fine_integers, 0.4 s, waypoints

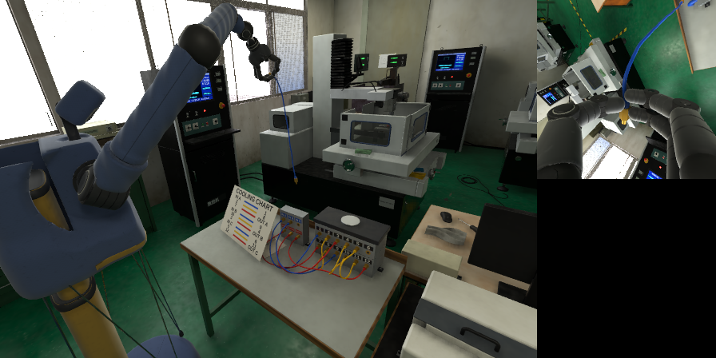R 938 -160 1740, 65 13 -75, -71 43 -55, 2, tips 0 -14 159, 15 6 159, -15 14 161. Base. Camera -9 -1223 1787, 58 71 -40, 75 -66 -7
93813,-16004,174008,-13498,20372,-3568,171,0,-1411,15911,1517,635,15949,-1517,1386,16109,0,0,0

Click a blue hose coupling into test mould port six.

93797,-16043,174026,-13545,20422,-3553,0,0,81,14910,1517,-349,15269,-1517,-116,15309,1,2,-3
